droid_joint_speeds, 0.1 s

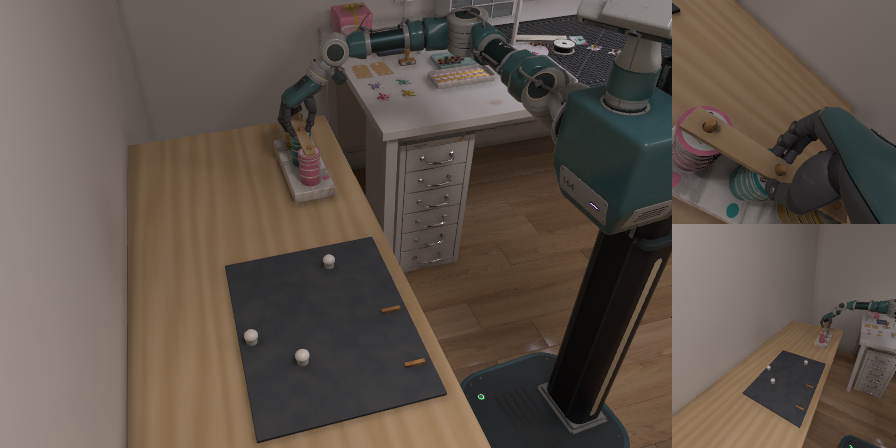R joints 44 94 -52 77 105 -47 -17, 472 -608 136, 0 0 -100, 100 -6 0, 23, tips 16 27 125, 24 65 126, 7 65 125, -10 43 56, -22 42 51. Torso joints 656. Base. Camera 825 700 948, -25 -72 -64, -94 34 -3

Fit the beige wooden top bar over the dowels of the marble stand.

[0.00, 0.00, 0.00, 0.00, 0.00, 0.00, 0.00, 0.90, 0.000, -0.070, 0.000, 0.000, 0.030, 0.010, 0.000, 0.020, 0.010, 0.000, 0.000, 0.000, 0.000, 0.000, 0.000, 0.000, 0.000, 0.000, 0.00]
